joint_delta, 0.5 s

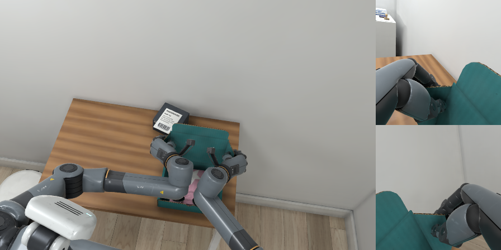R joints 21 69 -40 121 5 -71 149, 626 -304 196, 72 27 -64, 36 -93 1, 0, tips 17 43 122, 24 55 125, 6 61 124, -14 63 120. L joints 62 4 -70 78 3 -115 168, 616 -77 195, 76 -9 -65, -12 -99 0, 0, tips 16 -43 122, 24 -54 125, 6 -60 123, -14 -65 120. Torso joints 636. Base. Camera -112 -246 1323, 58 9 -81, 25 -97 8

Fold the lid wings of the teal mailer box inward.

R479509509516482518516500t500499500i500500500r500500500 L474506495524442506510500t500501500i500500500m500500500r500500500 B500500500
